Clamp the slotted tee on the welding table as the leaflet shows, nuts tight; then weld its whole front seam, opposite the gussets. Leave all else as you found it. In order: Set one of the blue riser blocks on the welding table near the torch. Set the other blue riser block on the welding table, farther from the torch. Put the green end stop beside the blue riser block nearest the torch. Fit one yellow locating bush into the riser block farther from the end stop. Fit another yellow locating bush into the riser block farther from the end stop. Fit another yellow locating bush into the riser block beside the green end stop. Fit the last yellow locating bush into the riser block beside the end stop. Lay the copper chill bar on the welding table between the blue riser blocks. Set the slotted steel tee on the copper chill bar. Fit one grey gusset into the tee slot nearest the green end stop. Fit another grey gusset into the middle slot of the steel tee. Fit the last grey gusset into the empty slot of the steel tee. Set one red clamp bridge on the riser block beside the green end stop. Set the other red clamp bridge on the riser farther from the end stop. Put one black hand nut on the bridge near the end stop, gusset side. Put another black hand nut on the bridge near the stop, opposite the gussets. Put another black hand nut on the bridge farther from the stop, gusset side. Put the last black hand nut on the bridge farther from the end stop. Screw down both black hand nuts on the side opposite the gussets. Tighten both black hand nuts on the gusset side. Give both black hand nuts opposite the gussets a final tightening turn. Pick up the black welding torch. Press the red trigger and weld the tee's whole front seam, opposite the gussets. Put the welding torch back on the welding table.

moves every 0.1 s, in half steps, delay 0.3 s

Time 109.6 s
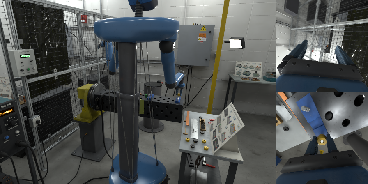C518 R608650667500600500416500555031e569597598 L395533739458542580411500454094e430584672

R500508500
R500508500
R500510500
R499510499
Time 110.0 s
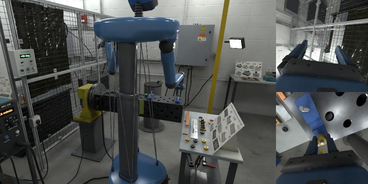C518 R608652667500600500416500555031e569597597 L395533739458542580411500454094e430584672

R499510499
R500510500
R500508500
hold
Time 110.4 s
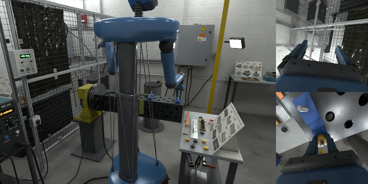C518 R608654667500600500416500555031e569597597 L395533739458542580411500454094e430584672

hold
hold
R500500500
hold
hold
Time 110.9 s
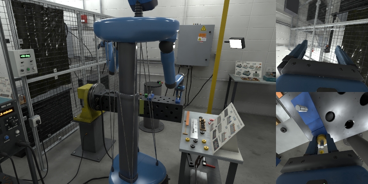C518 R608655667500600500416500555031e569597597 L394533739458542580411500454094e430584672

hold
R500500500500500500512
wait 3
R500498500500500500512
R501474499
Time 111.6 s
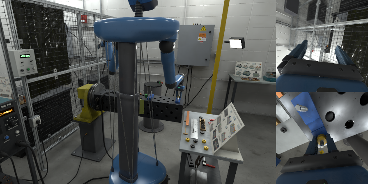C518 R608655667500600500416500555031e569597597 L395533739458542580411500454094e430584672

R504444499
R524426490500502500500
R548420475501506501500
R571438453503510500500
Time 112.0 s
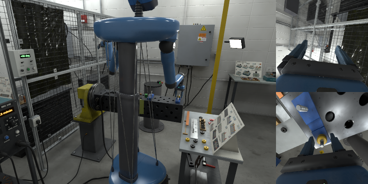C518 R608653667500600500416500555054e569597597 L395533739458542580411500454094e430584672

R584468432503512500500
R586492416503514500500
R582504409504514499500
R575512405504514499500
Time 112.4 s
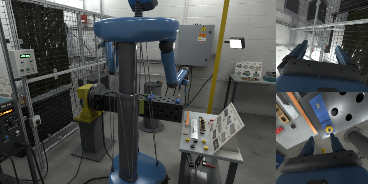C518 R615639664500600502418499557054e573596597 L394533739458542580411500454094e430584672

R568518401504512499500
R561524399503512497500
R555528396503514497500
R547530393503516497500
